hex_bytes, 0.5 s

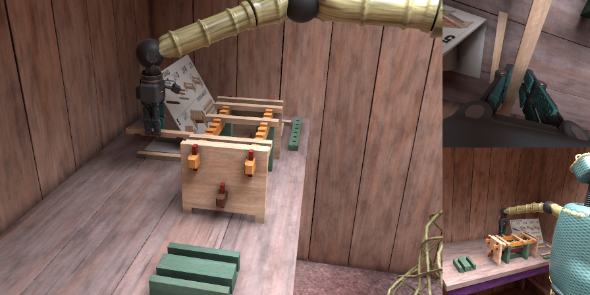R -209 480 1260, -1 100 0, -22 0 -97, 23. Base. Camera 621, 0 40 92, 100 0 0

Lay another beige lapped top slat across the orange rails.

9EF8E92A684E7F3801FFE800800800
